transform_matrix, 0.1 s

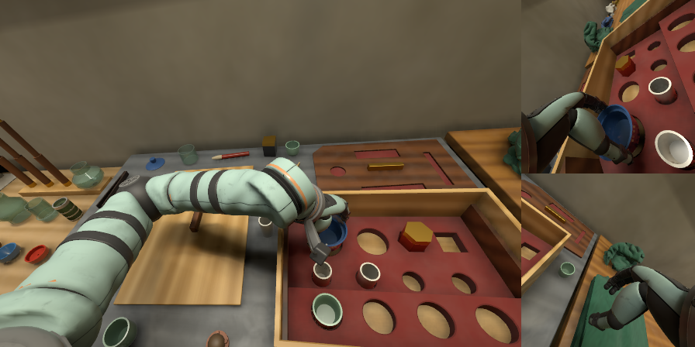R 520 -362 172, 0 -1 -100, 100 0 0, 46, tips 13 10 104, 18 69 105, 3 69 105. L 481 61 73, 0 1 -100, -86 50 1, 73, tips 12 4 105, 18 -83 105, 3 -82 105. Base. Head 25 28. Camera 234 38 465, 62 38 -69, 41 -90 -13
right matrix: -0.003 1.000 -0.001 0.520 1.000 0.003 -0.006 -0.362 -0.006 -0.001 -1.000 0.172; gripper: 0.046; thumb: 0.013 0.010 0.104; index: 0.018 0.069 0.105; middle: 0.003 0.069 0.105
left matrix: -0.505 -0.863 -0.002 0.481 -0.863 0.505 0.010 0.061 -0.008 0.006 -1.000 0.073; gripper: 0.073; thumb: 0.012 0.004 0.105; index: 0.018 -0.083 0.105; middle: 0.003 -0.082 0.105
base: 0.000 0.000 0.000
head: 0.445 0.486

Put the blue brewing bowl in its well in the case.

right matrix: -0.003 1.000 -0.002 0.520 1.000 0.003 -0.007 -0.362 -0.007 -0.002 -1.000 0.172
left matrix: -0.505 -0.863 0.001 0.481 -0.863 0.505 0.011 0.060 -0.010 0.005 -1.000 0.066; gripper: 0.058; thumb: 0.013 -0.012 0.106; index: 0.018 -0.075 0.107; middle: 0.003 -0.076 0.105
